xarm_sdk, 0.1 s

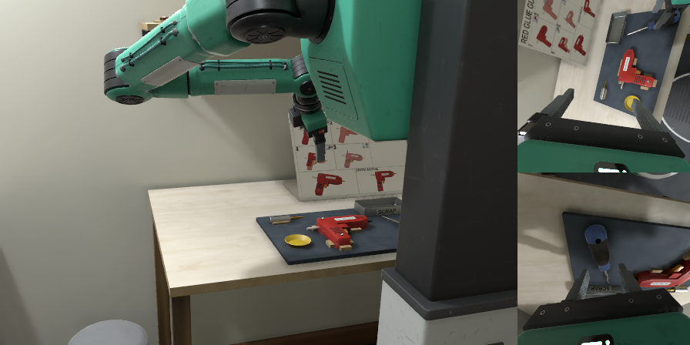R 428 -297 62, 40 14 -91, -31 95 1, 56. L 452 8 281, 51 -29 -81, -86 -7 -51, 110. Base. Camera -686 461 562, 92 -26 -29, -27 -96 1
right.set_servo_cartesian([427.6, -297.0, 61.7, 179.4, 25.0, -162.0])
right.set_gripper_position(433)
left.set_servo_cartesian([452.1, 8.4, 280.8, -147.7, -16.5, -95.3])
left.set_gripper_position(850)
base.move(0.0, 0.0, 0.0)

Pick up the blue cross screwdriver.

right.set_servo_cartesian([427.6, -296.4, 59.7, 179.5, 25.0, -162.1])
left.set_servo_cartesian([451.9, 8.2, 280.8, -147.7, -16.5, -95.3])
base.move(0.0, 0.2, 0.0)
